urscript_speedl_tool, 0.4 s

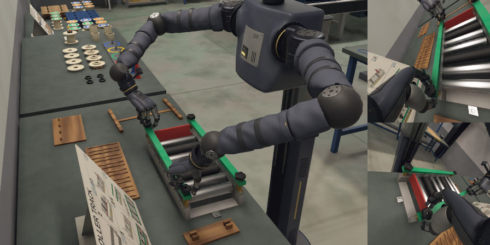R -152 713 1283, 0 100 0, 87 0 -49, 40, tips 16 19 124, 24 74 126, 7 75 126, -10 40 66, -21 40 59. L -4 714 884, 1 100 -1, 80 -1 -60, 39, tips 15 -20 124, 23 -74 125, 6 -74 125, -10 -40 66, -22 -39 60. Base. Camera 830, -1 49 87, 100 2 0

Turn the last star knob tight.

speedl(in_tool([-0.001, 0.001, 0.000, 0.00, 0.00, -0.93]), a=5) # right
rq_move(148) # right
set_thumb([0.000, 0.000, 0.000]) # right
set_index([0.000, 0.000, 0.000]) # right
set_middle([0.000, 0.000, 0.000]) # right
set_ring([0.000, 0.000, 0.000]) # right
set_little([0.000, 0.000, 0.000]) # right
speedl(in_tool([0.002, 0.001, 0.000, 0.00, 0.01, -0.97]), a=5) # left
rq_move(151) # left
set_thumb([0.000, 0.000, 0.000]) # left
set_index([0.000, 0.000, 0.000]) # left
set_middle([0.000, 0.000, 0.000]) # left
set_ring([0.000, 0.000, 0.000]) # left
set_little([0.000, 0.000, 0.000]) # left
set_base([0.000, 0.000, 0.000])
